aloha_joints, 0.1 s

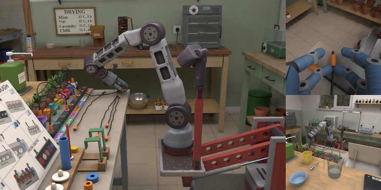R joints 14 12 110 -37 93 -131, 604 -232 833, -60 -47 -65, -61 79 -1, 29, tips 18 -23 146, 18 22 146, -18 8 144, -18 -10 144. Torso joints 77. Base. Camera 437 1382 1295, 3 -95 -30, -100 -2 -2
[0.245, 0.213, 1.920, -0.647, 1.619, -2.294, 0.23, 0.018, -0.023, 0.146, 0.018, 0.022, 0.146, -0.018, 0.008, 0.144, -0.018, -0.010, 0.144, 0.077, 0.000, 0.000, 0.000]

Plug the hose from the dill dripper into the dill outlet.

[0.261, 0.160, 1.851, -0.599, 1.645, -2.327, 0.23, 0.018, -0.023, 0.146, 0.018, 0.022, 0.146, -0.018, -0.004, 0.138, -0.020, 0.001, 0.139, 0.077, 0.000, 0.000, 0.000]
